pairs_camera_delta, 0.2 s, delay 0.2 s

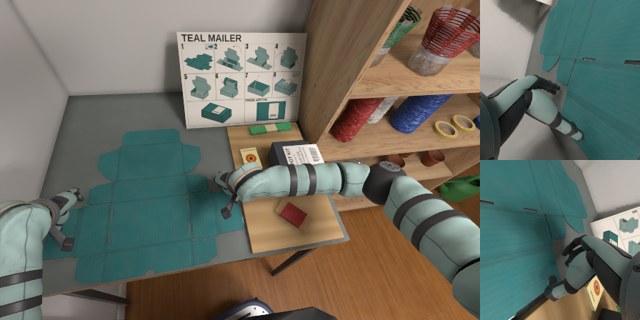R -39 97 704, 7 56 82, -66 -60 46, 30, tips 13 10 91, 13 69 91, 5 37 62. L -438 140 607, -42 54 73, -12 76 -64, 81, tips 13 10 103, 18 -89 104, 3 -90 105. Base. Camera 654, 11 -56 -82

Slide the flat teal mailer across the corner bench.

R: position x=-2 y=+13 z=+17 rotation rx=+0.1 ry=-0.1 rz=+0.0 thumb thumb_x=+0 thumb_y=+0 thumb_z=+0 index index_x=+0 index_y=+0 index_z=+0 middle middle_x=+0 middle_y=+0 middle_z=+0 | L: position x=-2 y=+12 z=+17 rotation rx=+0.1 ry=+0.0 rz=+0.0 | base forward=+0 left=+0 turn_left=+0.0
